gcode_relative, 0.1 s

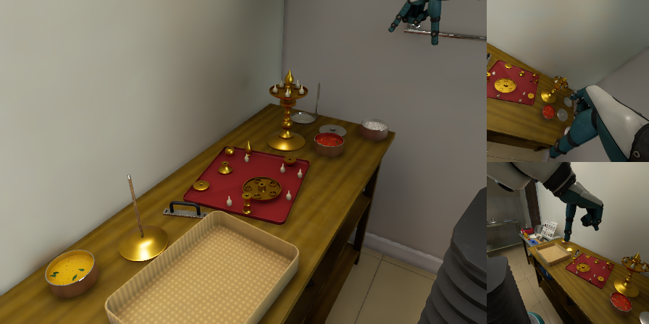R 451 -302 488, 12 0 -99, 99 0 12, 72, tips 15 -12 123, 15 106 124, 6 44 74, -10 40 66, -21 39 60. Base. Camera 84 714 728, 59 -60 -54, -72 -69 -2

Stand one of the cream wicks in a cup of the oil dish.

G91 G1 X0.0 Y0.0 Z0.0 A0.0 B0.0 C0.0 S71.7
M100 (base) 8.6 0.7 3.0
